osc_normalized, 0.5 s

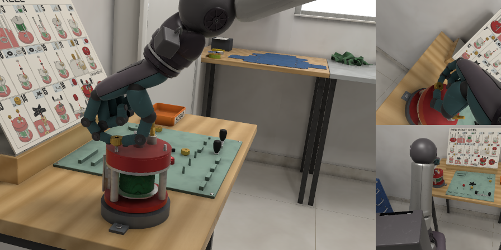R 627 -49 113, -1 0 -100, 96 -27 -1, 5, tips 18 32 107, 18 60 108, 6 45 63, -10 43 56, -22 42 51. Base. Camera 588 554 339, -10 -95 -29, -99 8 8

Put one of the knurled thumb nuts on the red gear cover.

[-0.003, 0.003, -0.018, 0.000, 0.000, 0.000, 0.77, -0.002, -0.050, 0.013, -0.006, 0.060, 0.013, 0.000, 0.000, 0.000, 0.000, 0.000, 0.000, 0.000, 0.000, 0.000, 0.000, 0.000, 0.000]
